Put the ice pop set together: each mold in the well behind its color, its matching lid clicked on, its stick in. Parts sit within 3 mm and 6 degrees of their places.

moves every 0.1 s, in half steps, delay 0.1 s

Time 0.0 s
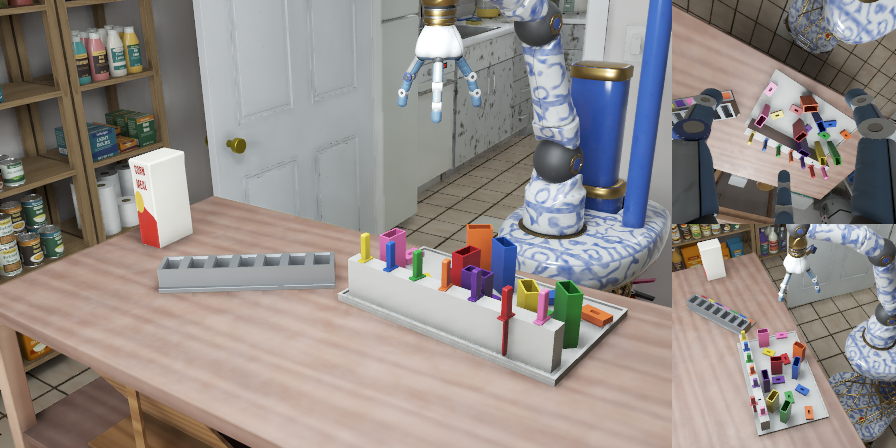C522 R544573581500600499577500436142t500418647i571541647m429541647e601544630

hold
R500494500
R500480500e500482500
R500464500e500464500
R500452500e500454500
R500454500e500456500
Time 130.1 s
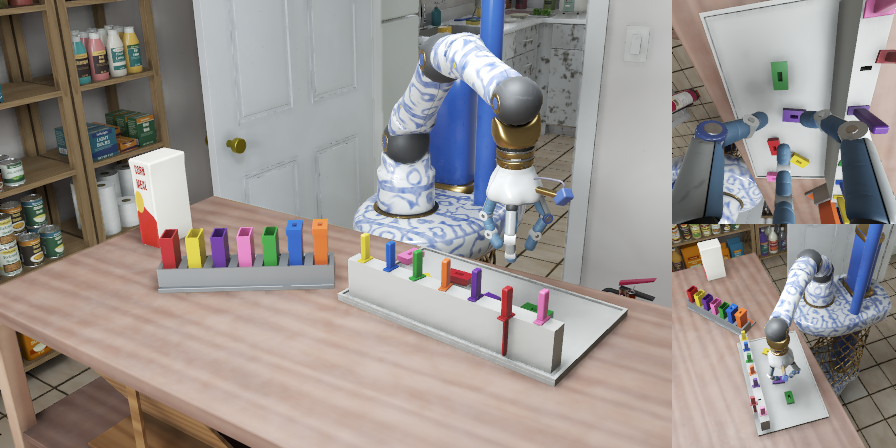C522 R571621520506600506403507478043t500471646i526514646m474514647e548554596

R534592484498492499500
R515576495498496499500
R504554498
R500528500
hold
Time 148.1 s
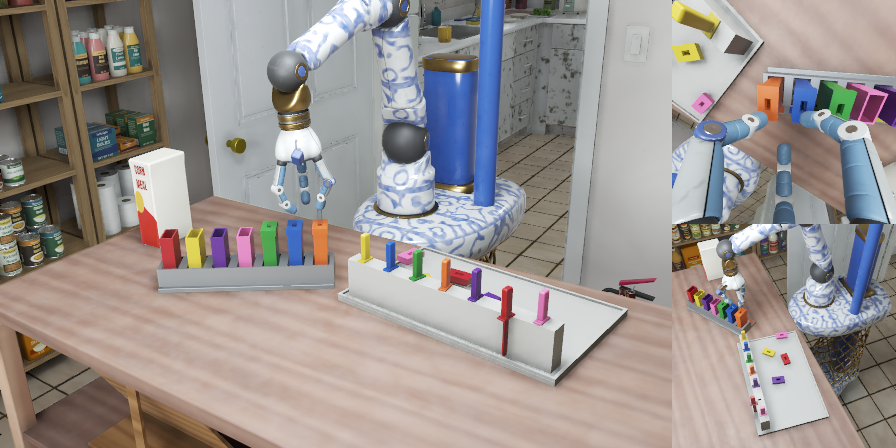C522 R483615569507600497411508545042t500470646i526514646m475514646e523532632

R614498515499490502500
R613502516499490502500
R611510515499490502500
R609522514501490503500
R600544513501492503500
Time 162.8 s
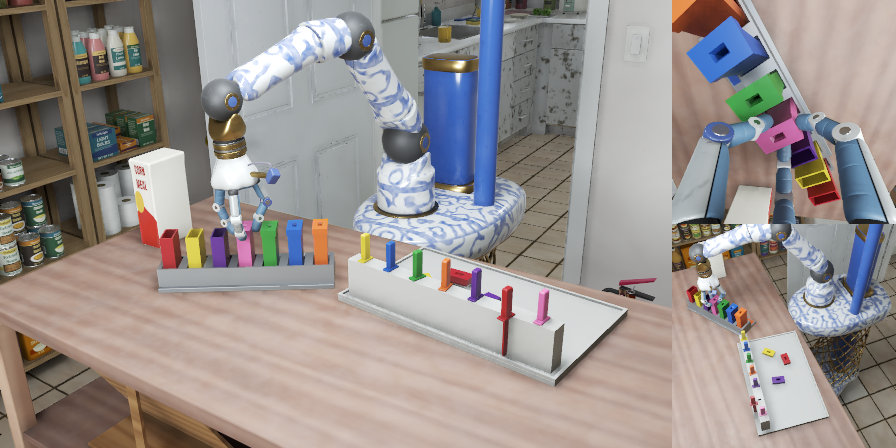C522 R450625562507600500413506451030t500477646i520512646m480511646e504545615

hold
Rt500508497i492495496m509494496
R500502500t500503499i497498499m503498499
Rt500499500i501500500m499500500
Rt500499500i501501500m499501500
Rt500498500i502501500m499501500
Rt500498500i502501500m498501500
Rt500496500i504502500m497502500
Ri503502500
Ri502501500m498501500
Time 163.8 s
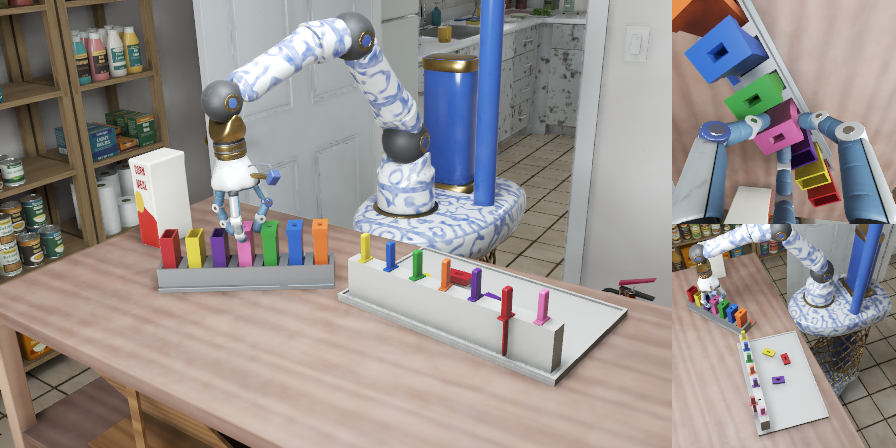C522 R450626562507600500413506451039t500473647i524514646m476514646e504545615

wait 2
Rt500499500
R500496500i501500500
R500478500
R501456498
R515438495499504502500
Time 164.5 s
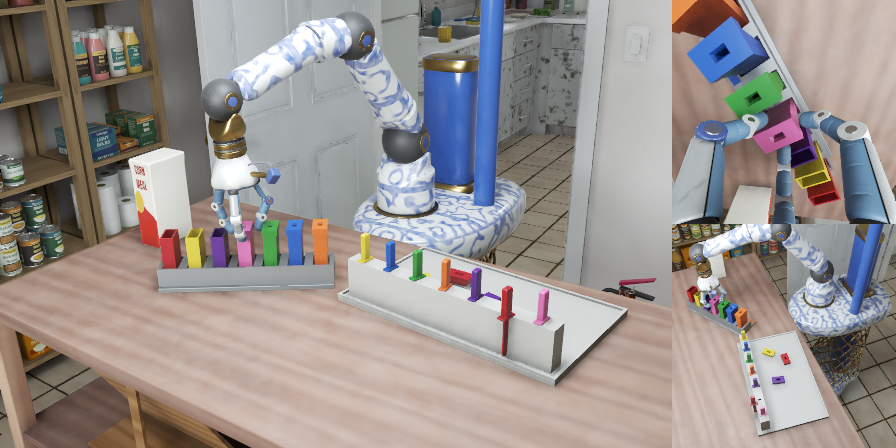C522 R450625562507600500413506451042t500471647i525514646m475514646e504545616

R534432488499508502500
R566448478500514500500
R590474469500520500500
R603494463500524500500
R606500463500524500500
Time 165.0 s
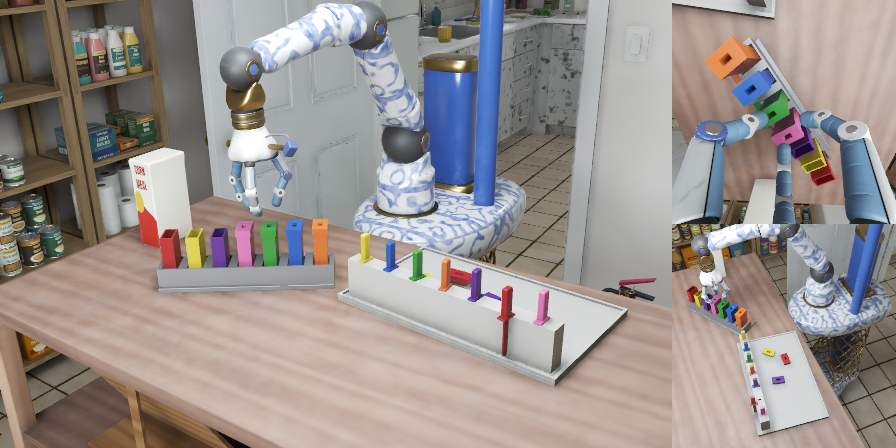C522 R459611559506600499409505458043t500470647i526514646m475514646e512540619

R605502464501524498500
R605504464499524497500
R605504464498524499500
R605504464498524499500
R605504464500524500500
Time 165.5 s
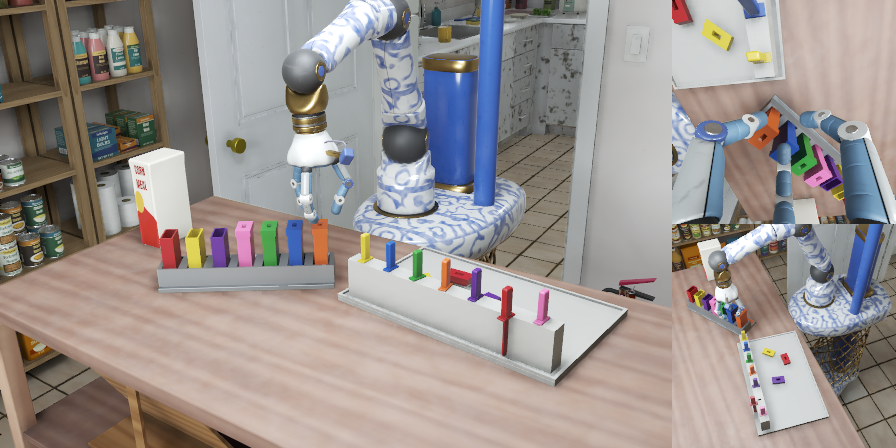C522 R487612549506600498402505479043t500470647i526514646m475514646e523536621

R604504462500524500500
R606504463498524499500
R605504464499526497500
R605504464499526497500
R606504463498524499500
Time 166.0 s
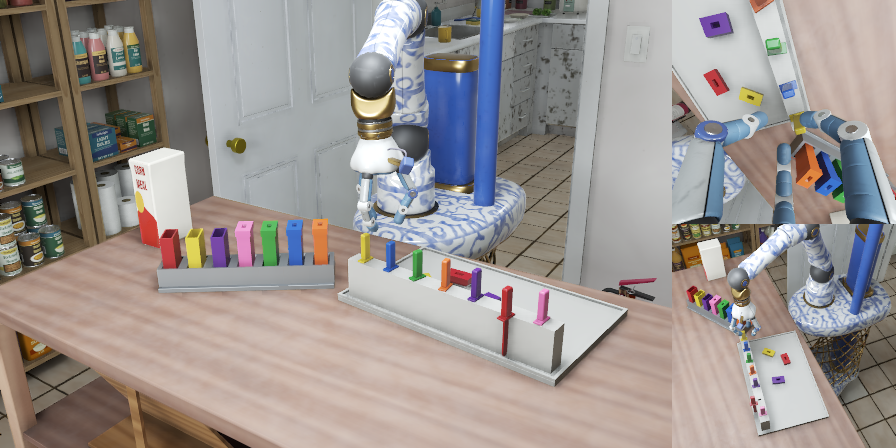C522 R517613539505600496400505503043t500470647i526514646m475514646e532536619

R606504463498524499500
R605506464498524499500
R603510463498524499500
R600518466498522499500
R581548473498518499500
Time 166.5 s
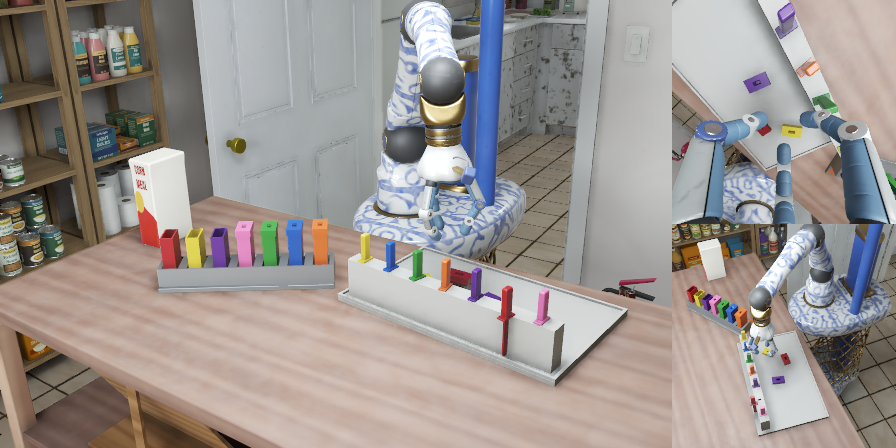C522 R545614529505600495403506525043t500470647i526514646m475514646e541540613

R554578482497514498500
R527596491
R508594498
R499576502
R497552501500500500500
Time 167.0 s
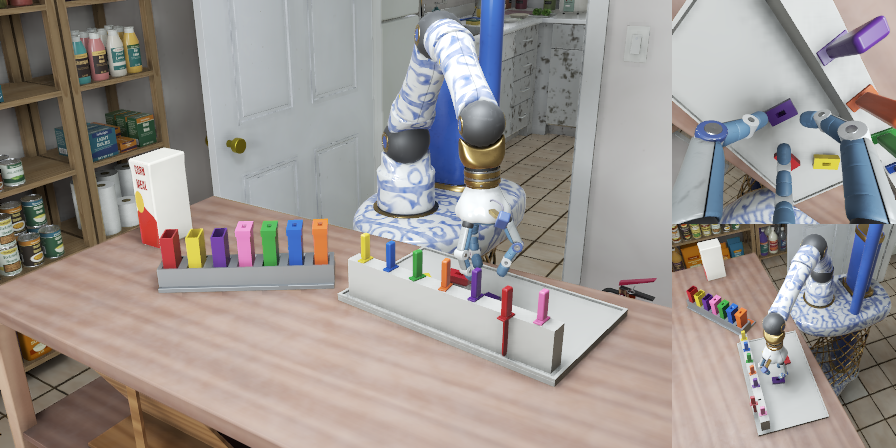C522 R558634525505600493407507535043t500470647i526514646m475514646e547546606

R499526502
hold
R499500502
hold
hold
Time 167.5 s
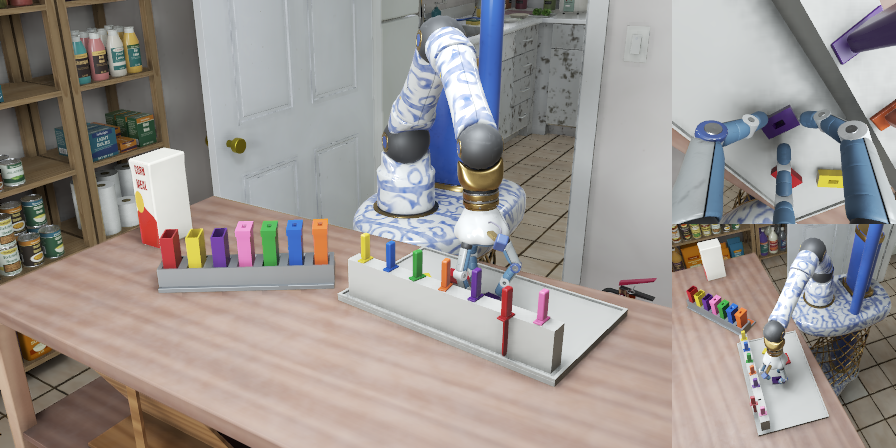C522 R558641525505600494407507535043t500470647i526514646m475514646e547547604

hold
R502514501499500497500t500498500i502502500m497502500
R502528504
R501534503t500498500
R501530503
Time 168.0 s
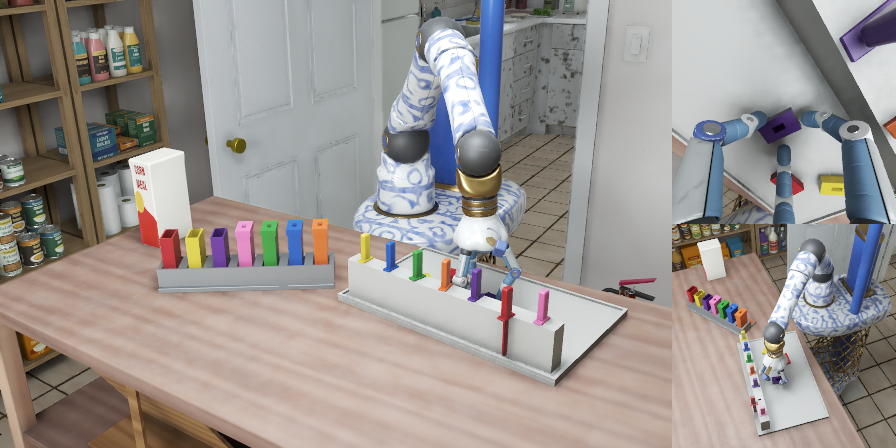C522 R558644525506600493407508535047t500469647i527516646m473516647e547548603

R500518500
hold
hold
Rt500503500i498499500m502499500
Rt500505500i496498500m504498500
Rt500505500
